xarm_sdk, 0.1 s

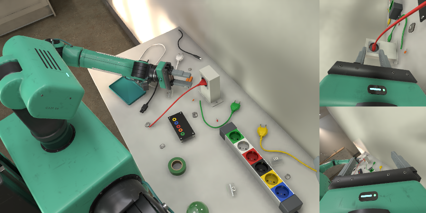R 453 -451 361, 65 76 -7, 71 -64 -30, 110. L 556 154 106, 45 -89 1, 0 0 -100, 40. Camera 62 -487 944, 30 57 -76, 76 -63 -17
right.set_servo_cartesian([452.6, -450.6, 360.6, -103.3, -72.2, -27.8])
right.set_gripper_position(850)
left.set_servo_cartesian([555.6, 154.4, 106.5, -89.7, 0.0, -153.1])
left.set_gripper_position(308)

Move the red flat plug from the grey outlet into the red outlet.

right.set_servo_cartesian([453.1, -450.7, 360.1, -103.3, -72.2, -27.8])
left.set_servo_cartesian([563.5, 134.7, 100.6, -89.7, 0.0, -153.1])
left.set_gripper_position(277)
